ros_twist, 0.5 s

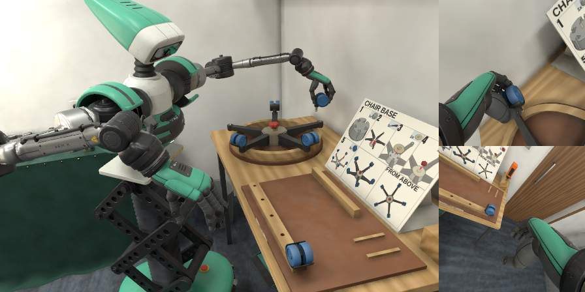R 386 -427 263, -1 0 -100, 97 26 -1, 49, tips 15 15 124, 21 79 125, 4 79 125, -13 80 122, -28 81 109. L 570 519 210, 1 -2 -100, -96 -29 -1, 44, tips 15 -19 124, 21 -78 125, 4 -77 125, -13 -78 122, -27 -85 110. Base. Camera 623 -867 637, -34 85 -41, 94 33 -9

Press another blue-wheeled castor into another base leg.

right_twist: {linear: {x: 0.000, y: 0.000, z: 0.000}, angular: {x: 0.00, y: 0.00, z: 0.00}}
right_gripper: {position: 0.050}
right_thumb: {thumb_x: 0.000, thumb_y: 0.000, thumb_z: 0.000}
right_index: {index_x: 0.000, index_y: 0.000, index_z: 0.000}
right_middle: {middle_x: 0.000, middle_y: 0.000, middle_z: 0.000}
right_ring: {ring_x: 0.000, ring_y: 0.000, ring_z: 0.000}
right_little: {little_x: 0.000, little_y: 0.000, little_z: 0.000}
left_twist: {linear: {x: 0.026, y: 0.155, z: -0.096}, angular: {x: -0.02, y: -0.01, z: 0.33}}
left_gripper: {position: 0.029}
left_thumb: {thumb_x: 0.000, thumb_y: 0.000, thumb_z: 0.000}
left_index: {index_x: 0.000, index_y: 0.000, index_z: 0.000}
left_middle: {middle_x: 0.000, middle_y: 0.000, middle_z: 0.000}
left_ring: {ring_x: 0.000, ring_y: 0.000, ring_z: 0.000}
left_little: {little_x: 0.000, little_y: 0.000, little_z: 0.000}
cmd_vel: {linear: {x: 0.000, y: 0.000}, angular: {z: 0.000}}
